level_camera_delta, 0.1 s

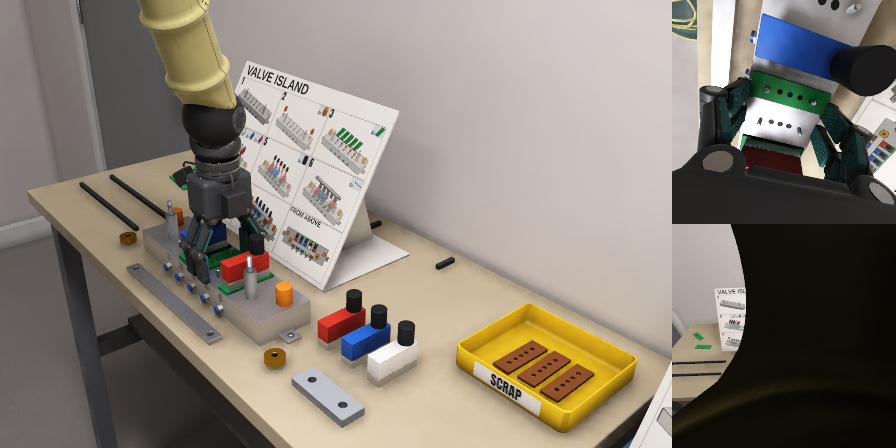R -169 518 905, 0 100 0, 77 0 64, 81. Camera 570, 0 45 89, 100 0 0

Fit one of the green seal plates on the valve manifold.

R500501500500500500514
